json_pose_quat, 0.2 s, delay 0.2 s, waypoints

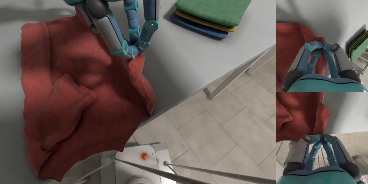R 283 -22 119, 6 -24 -97, -33 -92 21, 0, tips 0 -8 123, 6 0 124, 0 5 124, -6 0 122. L 545 86 74, 24 -47 -85, 86 -30 41, 1, tips 0 7 124, 8 0 123, 0 -8 123, -8 0 124. Base. Head -8 60. Camera 143 -9 236, 49 -7 -87, -14 -99 0
{"right": {"position": [0.283, -0.022, 0.119], "rotation": [0.113, 0.979, -0.163, 0.048], "gripper": 0.000, "thumb": [0.000, -0.008, 0.123], "index": [0.006, 0.000, 0.124], "middle": [0.000, 0.005, 0.124], "ring": [-0.006, 0.000, 0.122]}, "left": {"position": [0.545, 0.086, 0.074], "rotation": [0.275, 0.807, 0.522, -0.028], "gripper": 0.001, "thumb": [0.000, 0.007, 0.124], "index": [0.008, 0.000, 0.123], "middle": [0.000, -0.008, 0.123], "ring": [-0.008, 0.000, 0.124]}, "base": [0.000, 0.000, 0.000], "head": [-0.138, 1.048]}

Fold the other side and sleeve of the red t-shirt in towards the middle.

{"right": {"position": [0.277, -0.005, 0.135], "rotation": [0.131, 0.972, -0.186, 0.053], "thumb": [0.000, 0.019, 0.101], "index": [-0.031, 0.000, 0.086], "middle": [0.000, -0.034, 0.085], "ring": [0.028, 0.000, 0.089]}, "left": {"position": [0.542, 0.095, 0.082], "rotation": [0.326, 0.793, 0.513, -0.033], "gripper": 0.000, "thumb": [0.000, -0.023, 0.100], "index": [-0.028, 0.000, 0.089], "middle": [0.000, 0.029, 0.089], "ring": [0.031, 0.000, 0.087]}, "head": [-0.137, 1.046]}
